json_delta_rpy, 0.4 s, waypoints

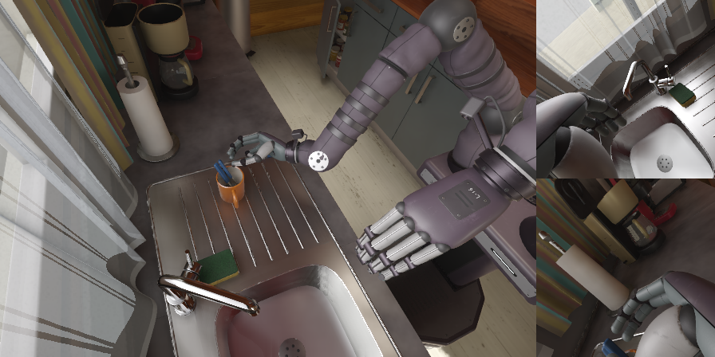R 742 -389 1002, 97 -1 -23, -4 -99 -11, 21, tips 14 22 140, 24 58 140, 5 58 141, -9 35 58, -23 35 53. L 594 17 1207, 0 0 -100, -100 0 0, 114, tips 15 24 137, 21 -109 141, 4 -109 141, -13 -110 136, -28 -111 118. Camera 860 102 1608, -24 -53 -82, -92 38 3

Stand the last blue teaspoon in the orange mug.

{"right": {"position": {"x": -53.1, "y": -8.6, "z": 21.0}, "rotation": {"roll": -0.5, "pitch": 13.6, "yaw": 0.2}, "grip": 0.27, "thumb": {"thumb_x": 1.0, "thumb_y": -3.0, "thumb_z": 0.0}, "index": {"index_x": -0.1, "index_y": 7.1, "index_z": 0.0}, "middle": {"middle_x": 1.0, "middle_y": 7.1, "middle_z": 0.2}, "ring": {"ring_x": 0.0, "ring_y": -2.8, "ring_z": 10.6}, "little": {"little_x": 0.6, "little_y": -2.8, "little_z": 9.0}}, "left": {"position": {"x": -0.5, "y": 0.3, "z": 0.3}, "rotation": {"roll": 0.0, "pitch": -0.1, "yaw": 0.0}}}
